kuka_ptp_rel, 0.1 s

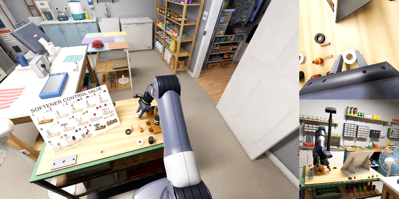R joints 5 65 60 31 64 66, 629 56 52, -3 47 -88, 100 6 0, 40. Torso joints 578. Base. Camera 23 132 759, 71 -19 -68, -25 -97 0

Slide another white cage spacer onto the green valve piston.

PTP_REL {A1 0.83, A2 -2.66, A3 1.91, A4 -0.36, A5 1.00, A6 -0.23}
GRIP(30.4)
